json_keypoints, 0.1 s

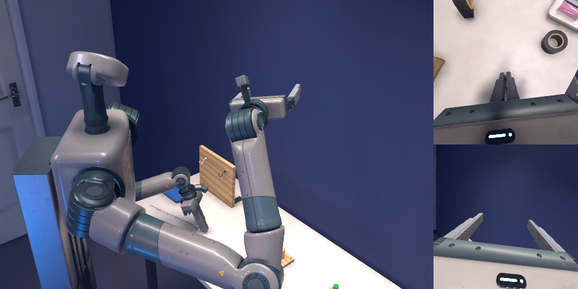R 534 0 780, 38 92 -7, 91 -36 21, 128. L 355 342 19, 36 -10 -93, -28 -96 0, 6. Camera 333 -1094 1237, 4 87 -49, 100 -4 1
{"right": {"points": [488.3, -110.2, 788.2, 466.9, 26.9, 763.8, 601.3, -26.2, 795.5]}, "left": {"points": [312.1, 354.4, 130.5, 351.4, 329.3, 19.2, 358.8, 354.5, 19.2]}}

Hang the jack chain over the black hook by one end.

{"right": {"points": [488.2, -110.1, 788.2, 466.8, 27.0, 763.7, 601.2, -26.1, 795.6]}, "left": {"points": [312.6, 360.0, 143.0, 352.9, 338.3, 31.6, 358.4, 357.8, 31.6]}}
